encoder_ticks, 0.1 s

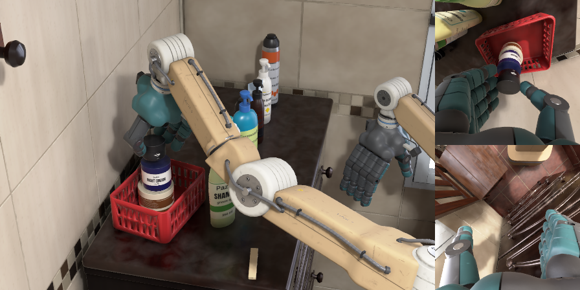R joints 56 16 63 18 -116 -80, 661 -242 1107, 0 0 -100, 0 100 0, 156, tips 0 -96 181, 43 93 184, 14 93 184, -14 93 184, -43 93 184. L joints 84 35 38 24 -104 -77, 771 383 1384, 37 1 -93, -28 95 -10, 48, tips 0 41 180, 43 -33 184, 14 -33 184, -14 -33 184, -43 -33 184. Torso joints 675. Camera -508 980 2237, 73 -44 -53, -52 -86 -1
2682,2229,2759,2256,725,1133,156,0,-96,181,43,93,184,14,93,184,-14,93,184,-43,93,184,3009,2449,2483,2321,868,1171,48,0,41,180,43,-33,184,14,-33,184,-14,-33,184,-43,-33,184,675

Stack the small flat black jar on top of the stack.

2683,2229,2759,2256,725,1132,156,0,-96,181,43,93,184,14,93,184,-14,93,184,-43,93,184,3002,2448,2492,2322,866,1174,33,0,22,175,43,-25,182,14,-25,182,-14,-25,182,-43,-25,182,675
